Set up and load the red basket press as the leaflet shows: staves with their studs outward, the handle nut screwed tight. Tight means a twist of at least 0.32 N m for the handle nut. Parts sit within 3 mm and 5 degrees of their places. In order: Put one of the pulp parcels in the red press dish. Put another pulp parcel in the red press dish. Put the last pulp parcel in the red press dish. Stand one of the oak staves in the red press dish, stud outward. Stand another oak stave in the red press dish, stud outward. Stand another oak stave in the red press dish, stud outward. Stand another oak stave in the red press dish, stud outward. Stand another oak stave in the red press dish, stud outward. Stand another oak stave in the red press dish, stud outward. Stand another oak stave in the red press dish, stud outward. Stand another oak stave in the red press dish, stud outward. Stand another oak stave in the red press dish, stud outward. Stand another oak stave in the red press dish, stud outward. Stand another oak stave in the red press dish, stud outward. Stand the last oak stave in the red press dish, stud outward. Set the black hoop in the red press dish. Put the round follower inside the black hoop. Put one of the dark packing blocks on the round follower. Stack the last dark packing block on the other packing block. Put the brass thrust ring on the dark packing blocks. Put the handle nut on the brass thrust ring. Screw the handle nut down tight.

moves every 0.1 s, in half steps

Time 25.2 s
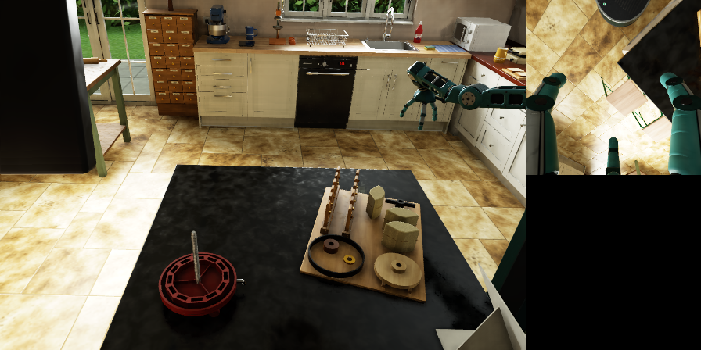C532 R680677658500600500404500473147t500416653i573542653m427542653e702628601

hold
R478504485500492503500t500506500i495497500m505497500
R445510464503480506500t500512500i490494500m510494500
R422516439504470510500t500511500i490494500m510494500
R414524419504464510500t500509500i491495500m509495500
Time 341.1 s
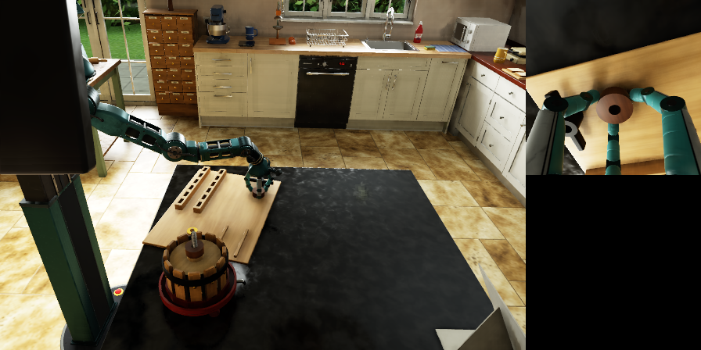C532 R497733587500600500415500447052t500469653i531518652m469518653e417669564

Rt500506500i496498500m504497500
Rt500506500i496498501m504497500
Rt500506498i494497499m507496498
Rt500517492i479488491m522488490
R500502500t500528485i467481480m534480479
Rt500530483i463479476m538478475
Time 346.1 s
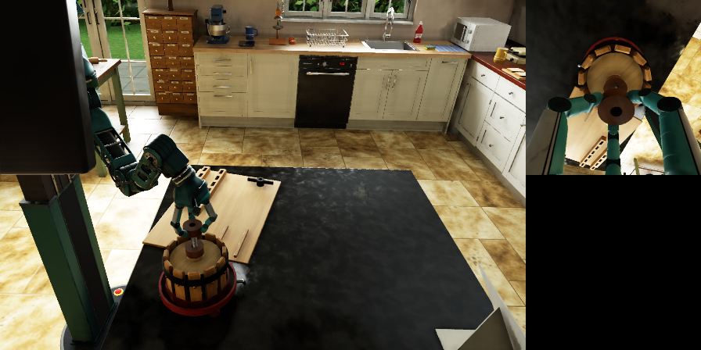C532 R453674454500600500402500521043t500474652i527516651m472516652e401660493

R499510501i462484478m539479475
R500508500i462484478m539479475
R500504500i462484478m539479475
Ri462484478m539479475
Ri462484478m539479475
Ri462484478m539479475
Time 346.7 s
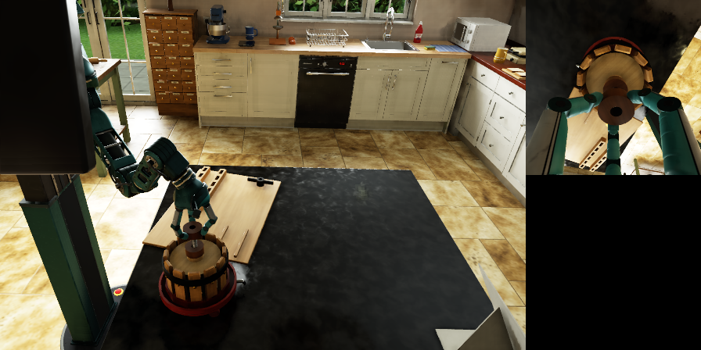C532 R452675454500600500402500521043t500474652i527516651m472516652e401661494

R500504500i462484478m539479475
R500518500i462484478m539479475
R500530500i462484478m539479475
R500538500i462484478m539479475
R500538500t499527487i462484478m539479475
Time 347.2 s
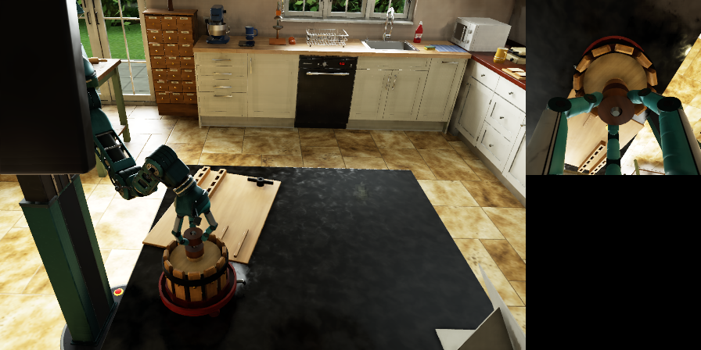C532 R452682454500600500402500521043t500474652i527516651m472516652e400664495

R499534501i462484478m539479475
R499524501i462484478m539479475
R500516500i462484478m539479475
R500508500i462484478m539479474
Ri462484478m539479475
Ri462484478m538480476
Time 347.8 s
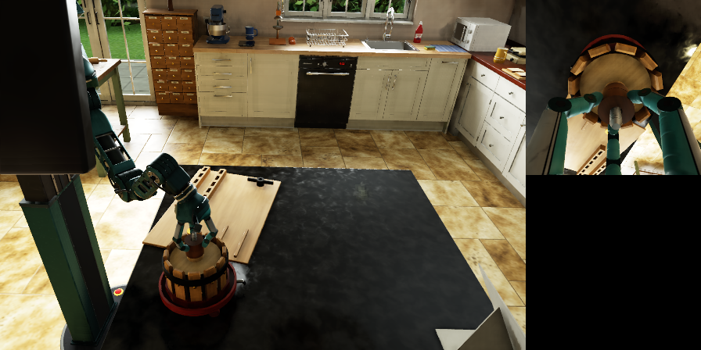C532 R452687454500600500402500521043t500474652i527516651m472516652e398668496

Ri462485478m538480476
Ri462485478m538480476
Rt500517493i476489489m525487488
Rt500503499i495498499m505497499
Rt500499500i501500500m499500500
Rt500499500
Rt500499500i501501500m499501500
Rt500498500i501501500m499501500
Rt500497500i502501500m498501500
Ri502501500
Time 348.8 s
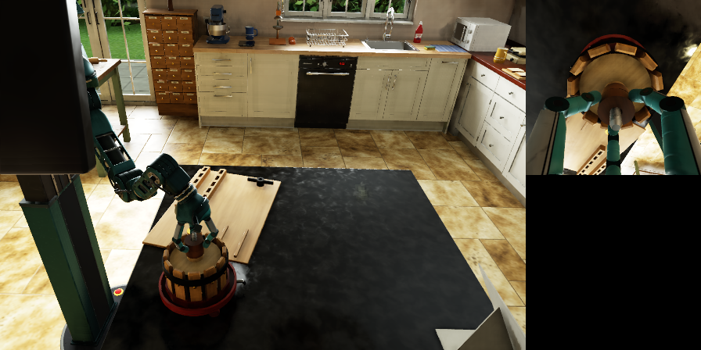C532 R452687454500600500402500521052t500469652i531518652m468518652e398668497

Rt500497500
Rt500497500i500500501m501499500
Rt500497500i499499500
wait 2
Rt500499500
R500492500
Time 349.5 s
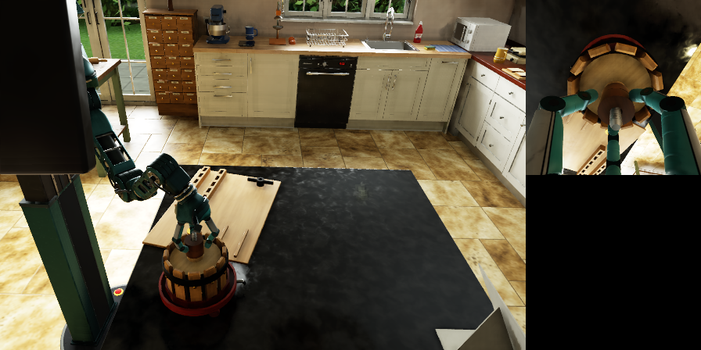C532 R452687454500600500402500521054t500465652i531518652m469518652e398668497

R500472500
R500452500
R500436500
R500438500
R500464500
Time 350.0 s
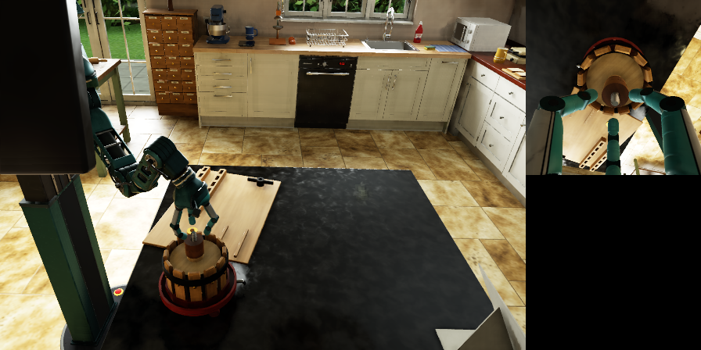C532 R452674454500600500402500521054t500464652i531518652m469518652e401661494

hold
hold
R501500501
hold
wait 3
R488504545494494508500t500501500m501499500
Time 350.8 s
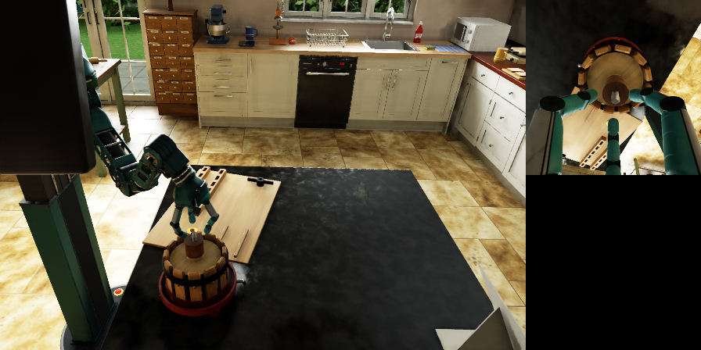C532 R453674454500600500402500521054t500464652i531518652m469518652e401660493

R479512590487488512500t500505499i495497499m506497499
R480532614484486507500t500501500i499499500m501500500
R484550616489486500500t500503499i496498499m504497499
R480568609497486497500t500498501i502501501m498501501
R474578600504488496500
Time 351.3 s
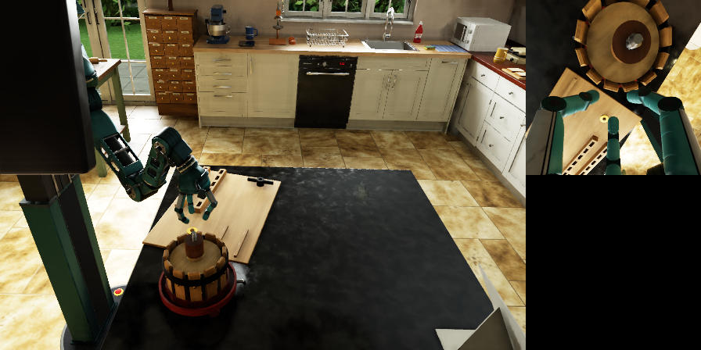C532 R448683480498599490400499510047t500467652i528516651m473516652e400678511

R474584591510488493500i502501501
R477586592511488492500
R481586593511488492500
R483584594509488492500
R479582593507486496500
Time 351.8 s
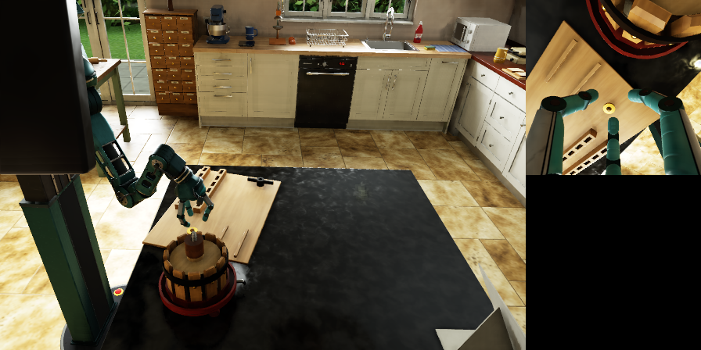C532 R443703502505600497400505500051t500465653i530517652m471517653e382697528

R473582590504486501500
R469580580503486506500
R468574570501486510500
R477552545500490508500
R487530524
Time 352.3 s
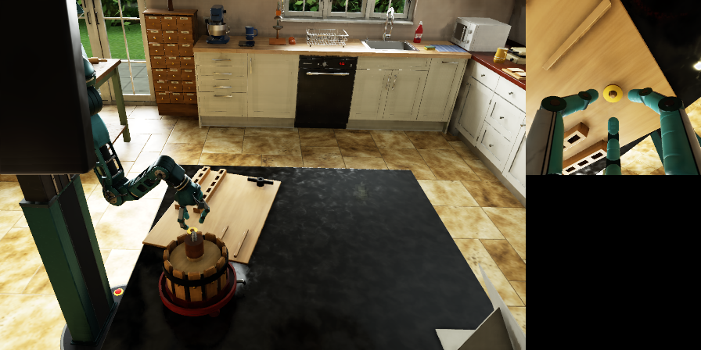C532 R435724524500600500401500487051t500465653i530517652m471517653e366704541

R496512510
hold
hold
hold
hold
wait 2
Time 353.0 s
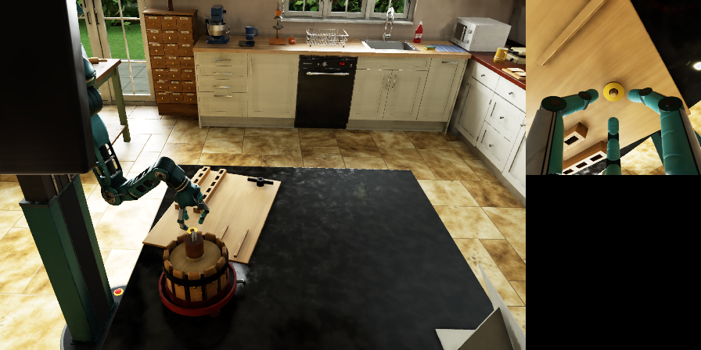C532 R434726526500600500401500487051t500465653i530517652m471517653e365705542

R500500497
hold
hold
hold
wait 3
R501514499500498500500
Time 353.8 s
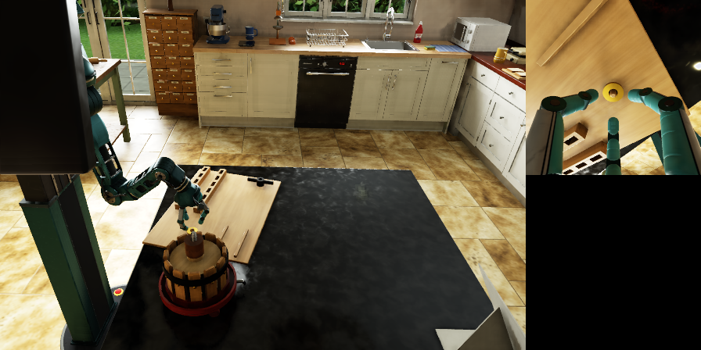C532 R434726525500600500401500487051t500465653i530517652m471517653e365705542

R504528496
R503532497
R501528499
R500520500
R500512500
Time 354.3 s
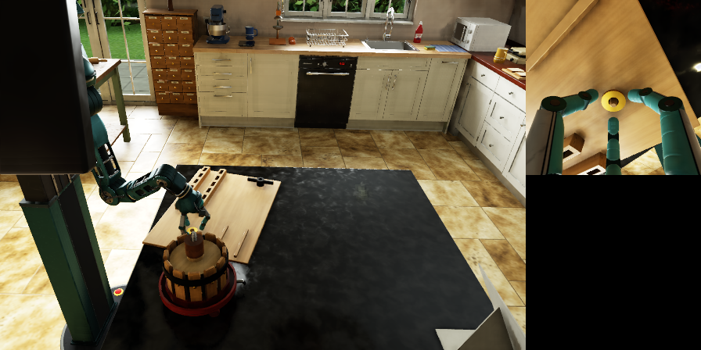C532 R435733525500600500401500486051t500465653i530517652m471517653e362705543

hold
hold
hold
Rt500506500i496498500m505497500
hold
Rt500506500i496498500m505497500
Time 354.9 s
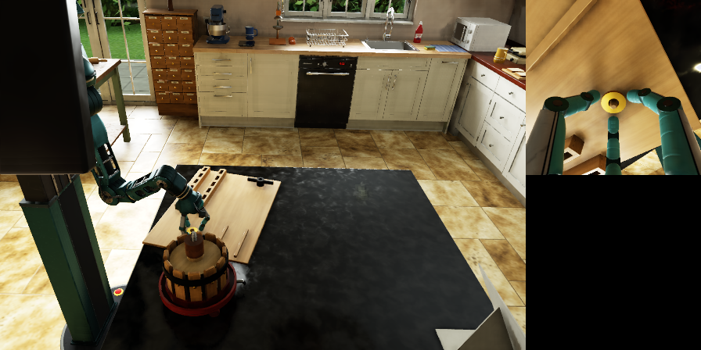C532 R435733525500600500401500486044t500470653i527516652m474515653e362705543

Rt500506500i496498500m505497500
Rt500506500i496498500m505497500
Rt500506500i496498500m505497500
Rt500506500i496498500m505497500
Rt500501499i496498500m501499499
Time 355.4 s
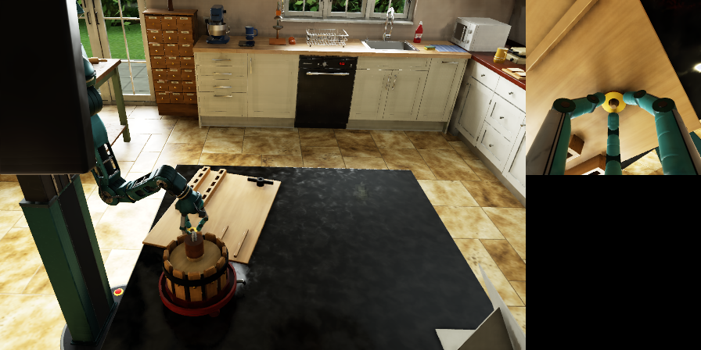C532 R435733525500600500401500486032t500477653i522513652m479512653e362705543

Rt500500499i496498500
Rt500508497i493496497m509495496
hold
Rm508495497
Rt500505498i494497497m508495497
Rt500506498i493496497m510494496
Rt500507497i492495496m511494495
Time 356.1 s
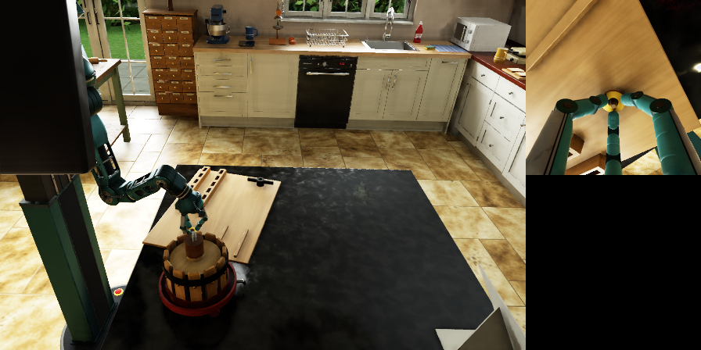C532 R435733525500600500401500486023t500482652i519511652m482510652e362705543

Rt500508497i491495496m512493495
Ri490494495m513493494
Rt500509496i488493494m514492493
R500502500499500501500t500510495m515491492
Rt500511495i486492493m516491492
Rt500512494i485491492m517490491
Rt500513494i484491491m518490490
Rt500514493i483490490m519489489
Ri482490490m520488489
Rt500515492i481489489m521488488
Rt500516492i480489488m522487487
R501486499t500517491i479488487m523487486
